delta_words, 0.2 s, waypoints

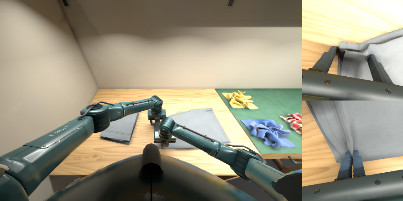R 72 613 245, 0 100 1, 100 0 1, 5. L 45 611 387, 9 100 -1, 100 -9 0, 69. Base. Head 0 45. Camera 1411, 0 71 71, 100 0 0

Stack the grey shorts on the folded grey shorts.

R right 1 down 4 near 1 tipaway 0 close 5 L down 2 B500500500 E500500
